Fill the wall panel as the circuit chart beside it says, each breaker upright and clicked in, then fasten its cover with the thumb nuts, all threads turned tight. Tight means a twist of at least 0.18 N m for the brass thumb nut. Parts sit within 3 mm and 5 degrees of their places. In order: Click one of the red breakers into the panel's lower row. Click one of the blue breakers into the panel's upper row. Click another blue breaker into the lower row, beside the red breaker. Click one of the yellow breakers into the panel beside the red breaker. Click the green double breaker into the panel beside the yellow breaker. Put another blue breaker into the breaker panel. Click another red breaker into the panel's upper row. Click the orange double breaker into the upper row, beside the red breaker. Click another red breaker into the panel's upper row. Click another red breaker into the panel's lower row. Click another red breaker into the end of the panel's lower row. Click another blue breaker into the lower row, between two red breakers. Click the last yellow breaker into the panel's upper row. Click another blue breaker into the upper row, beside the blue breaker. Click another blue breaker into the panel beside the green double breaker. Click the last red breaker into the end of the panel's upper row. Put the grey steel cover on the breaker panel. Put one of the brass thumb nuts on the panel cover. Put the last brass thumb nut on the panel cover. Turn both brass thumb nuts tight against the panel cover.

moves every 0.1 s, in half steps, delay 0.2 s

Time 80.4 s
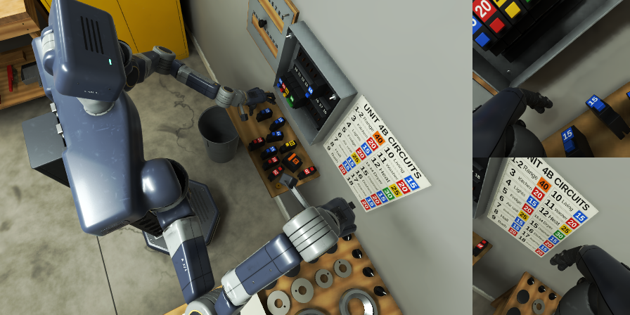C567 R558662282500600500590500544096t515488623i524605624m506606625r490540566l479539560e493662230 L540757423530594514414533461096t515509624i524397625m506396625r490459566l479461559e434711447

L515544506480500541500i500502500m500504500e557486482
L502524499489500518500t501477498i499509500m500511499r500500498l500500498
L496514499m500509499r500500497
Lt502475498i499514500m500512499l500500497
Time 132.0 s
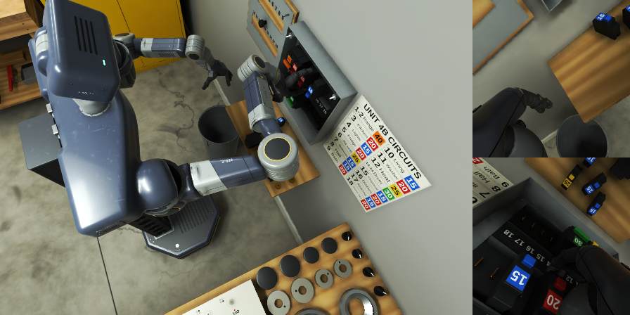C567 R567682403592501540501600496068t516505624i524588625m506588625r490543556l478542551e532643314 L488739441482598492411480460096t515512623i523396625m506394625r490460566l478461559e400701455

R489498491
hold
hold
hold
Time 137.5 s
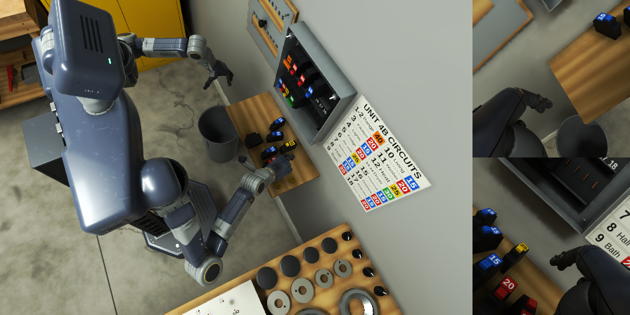C567 R554754350527594522573466559096t516487623i524604625m506606626r490540566l479539560e482721255 L489740442481598492411480460096t515512623i523396625m506394625r490460566l478461559e400701455

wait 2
R502530499488500515500t499511502i500492501m500492500
R503560501476500529500t499514502i500488501m500488500
R503570503474498534500t500515501i500490500
R503562503474498530500m500489499
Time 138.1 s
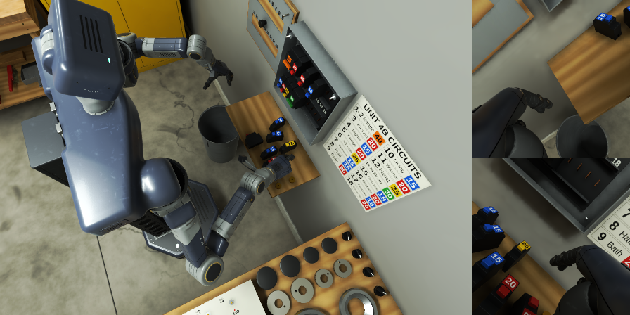C567 R554757350522596518574471560096t515489623i524602625m506605626r490540566l479539560e485720256 L489740442482598492411480460096t515512623i523396625m506394625r490460566l478461559e400701455

R503542501483500519500i500494499m500489500
R499524498493500509500t500499499i500497500m500495500
Rt500490498i500501500m500499500
Rt501520502i499491501m500490499r500500499l500500499
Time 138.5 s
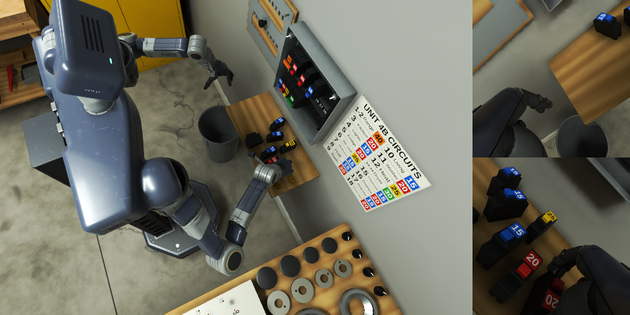C567 R554770351501600501577498564073t515503626i524592626m506591625r490540566l479539560e499717262 L489740442481598492411480460096t515512623i523396625m506394625r490460566l478461559e400701455

R497500499t502548495i498476498m499476495r500500497l501500497
Rt505568480i498463494m499466490
R498498501i498464493m499465489r500500497
R497486499504500494500i498465493r500500497l501501497e497498492
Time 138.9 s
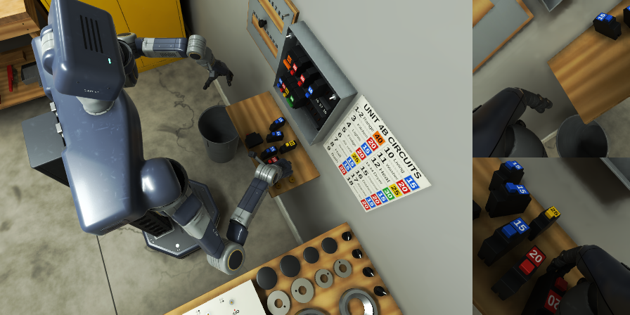C567 R554771350500600500577500564070t515503626i523588626m506588625r490540565l479539559e500717262 L489740442482598492411480460096t515512623i523396625m506394625r490460566l478461559e400701455

R497472497509500489500
R496454495515500482500r500500497
R494442496519500476500m499467490r500500497l500500498
R494440494518498473500
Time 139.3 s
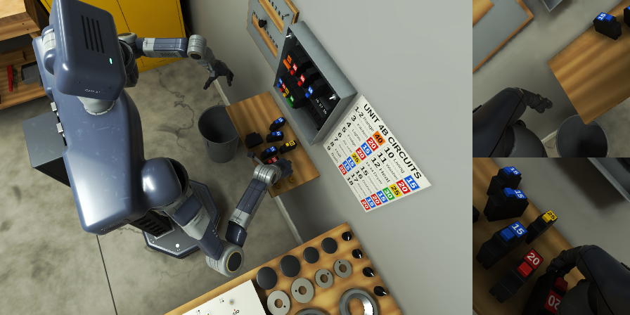C567 R554769350504600503577495564068t515504626i524587626m506586625r490540561l479540555e498717260 L489740442481598492411480460096t515512623i523396625m506394625r490460566l478461559e400701455

R492446494514494472500r499501497l500500498
R492466494493486473500
R490484495470478474500
R489494493454472478500r500501499l500501499
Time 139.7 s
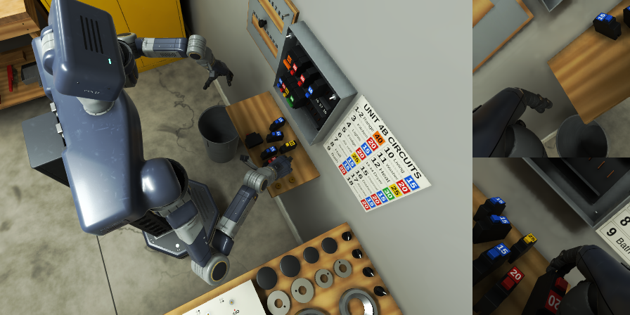C567 R554756350523596516572472563068t515504626i524587626m506587625r490540558l479540553e487720255 L489740442482598492411480460096t515512623i523396625m506394625r490460566l478461559e400701455

R488498489446470479500
R486498490444468479500e579448507
R486494490443466482500t506564480r500502499l500501499e581444514
R488490489443464484500e579442521
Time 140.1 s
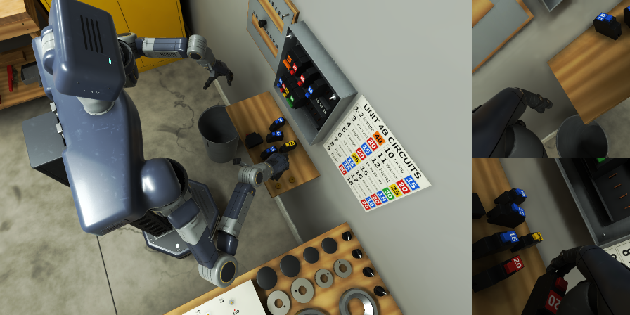C567 R552754347539592493553484583068t515504626i524587626m506587625r490542557l479541552e496713254 L489740442481598492411480460096t515512623i523396625m506394625r490460566l478461559e400701455

R487488492444464486500e576442529
R489482498446462485500e572440536
R492478501448458484500e566440543
R494474506450458484500e562438544
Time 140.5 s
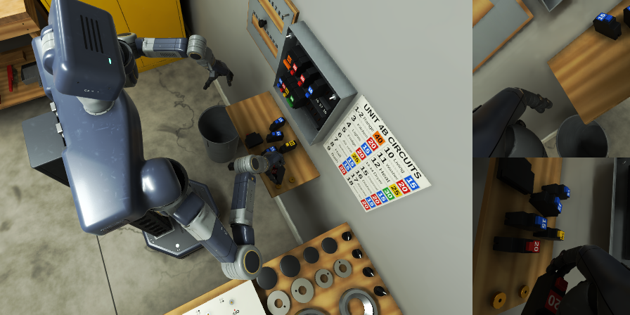C567 R550752345556577469528517594068t516504626i524587626m506587625r490543556l478542551e513701258 L489740442481598492411480460096t515512623i523396625m506394625r490460566l478461559e400701455

R494470513450456485500
R496466520452454485500
R501462527455452482500
R501458534457452479500
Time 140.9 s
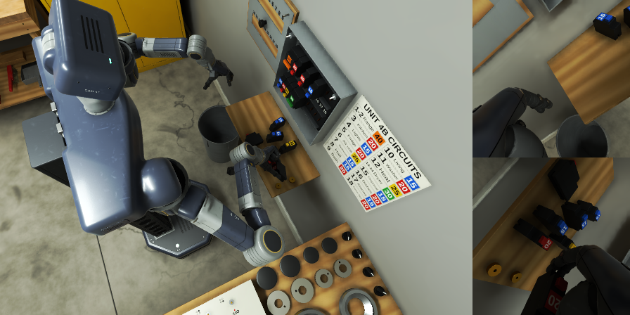C567 R550746346576555465502552585068t516504626i524587626m506587625r490543556l478542551e526687269 L489740442481598492411480460096t515512623i523396625m506394625r490460566l478461559e400701455

R501456540459452478500
R504454547461450478500
R503452552462450475500
R502450554461452473500
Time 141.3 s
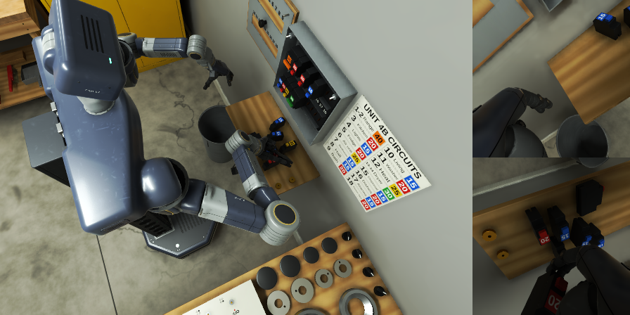C567 R551736354593532482485578561068t516504626i524587626m506587625r490543556l478542551e534674282 L489740442481598492411480460096t515512623i523396625m506394625r490460566l478461559e400701455

R501450557461452473500e505436564
R498448560461452473500e498434566
R498450560463454473500e493440560
R506458555471462476500
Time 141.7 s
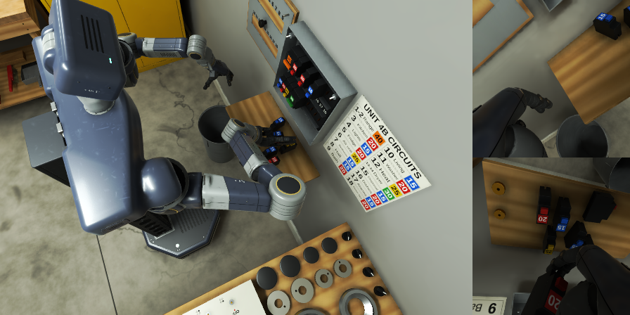C567 R552725368599512512485595528068t516504626i524587626m506587625r490543556l478542551e537660296 L489740442481598492411480460096t515512623i523396625m506394625r490460566l478461559e400701455

R518470545477472483500
R522482528488484489500
R522492514
R514498504
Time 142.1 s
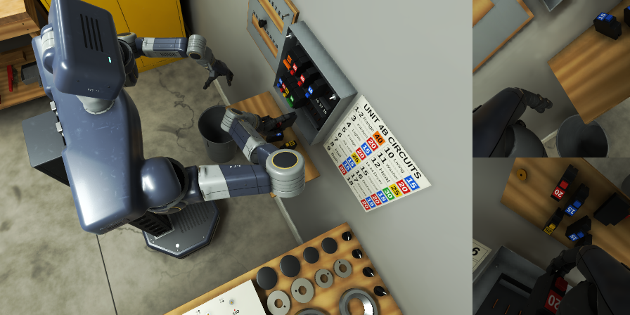C567 R554715382592501539498600502068t516504626i524587626m506587625r490543556l478542551e535649306 L489740442482598492411480460096t515512623i523396625m506394625r490460566l478461559e400701455

hold
hold
hold
R497498497500500500500
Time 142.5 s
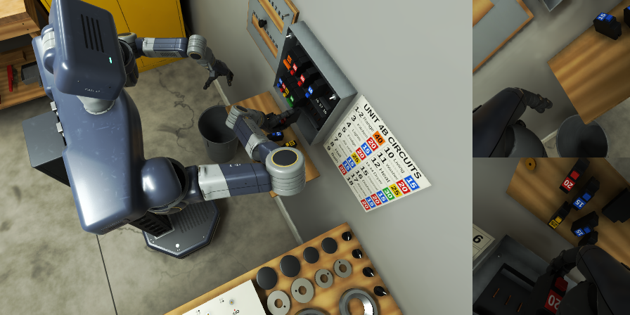C567 R557715384591500541500600500068t516504626i524587626m506587625r490543556l478542551e535649306 L489740442481598492411480460096t515512623i523396625m506394625r490460566l478461559e400701455

R499498498
R509500501497498499500
R519500506496496499500
R532500512
R541500515498500501500
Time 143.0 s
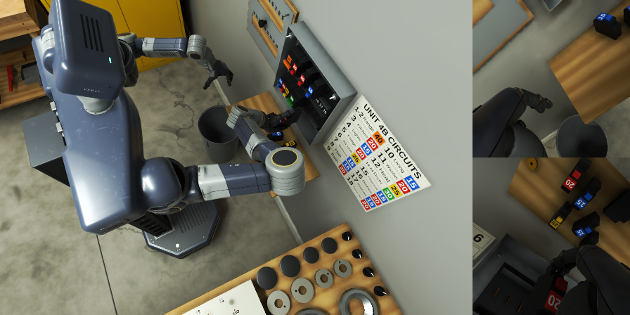C567 R558715385591500542500600499068t516504626i524587626m506587625r490543556l478542551e535649306 L489740442482598492411480460096t515512623i523396625m506394625r490460566l478461559e400701455

R545500518
R543498519
R537498515e499500509
R529498511
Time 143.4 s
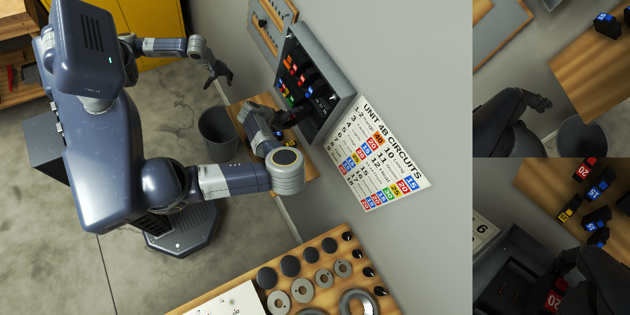C567 R568715389591501542500600497068t516504626i524587626m506587625r490543556l478542551e535649307 L489740442482598492411480460096t515512623i523396625m506394625r490460566l478461559e400701455

R518498504
hold
hold
hold
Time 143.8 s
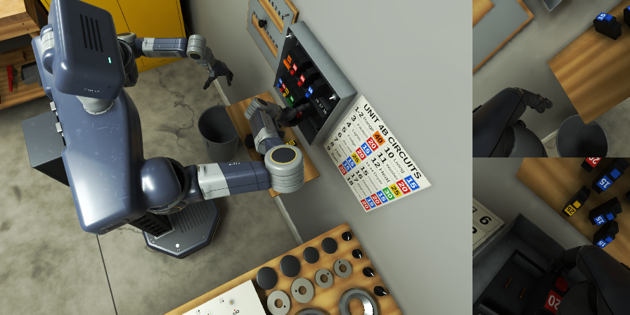C567 R573715391591501542500600497068t516504626i524587626m506586625r490543556l478542551e535649308 L489740442482598492411480460096t515512623i523396625m506394625r490460566l478461559e400701455

R514498504
R525498506
R527498505
R527498505
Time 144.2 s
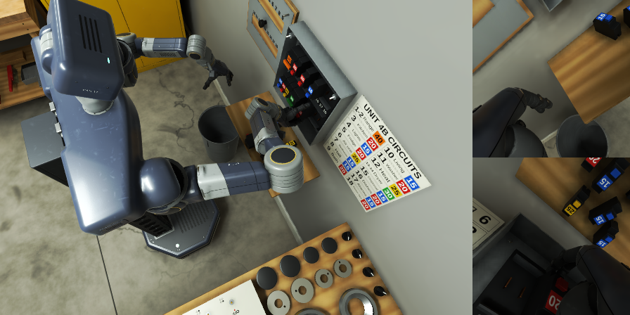C567 R573715392590502543499600497068t516503626i524586626m506586625r490543556l478542551e535650308 L488740442482598492411480460096t515512623i523396625m506394625r490460566l478461559e400701455

hold
R523498505
R506498498
R489498493
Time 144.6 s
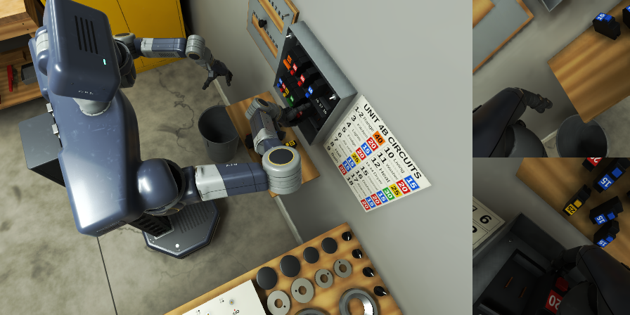C567 R573715392590501543500600498068t516503625i524586626m506586625r490543556l478542551e535650308 L488739441482598492411480460096t515512623i523396625m506394625r490460566l478461559e400701455

R487498492
hold
hold
hold
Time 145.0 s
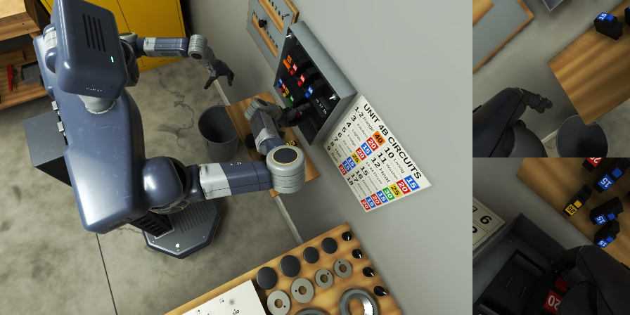C567 R573715391591501543500600498068t516503626i524586626m506586625r490543556l478542551e535650308 L490740442481598491411479460096t515512623i523396625m506394625r490460566l478461559e400701455

R490500495
hold
hold
hold
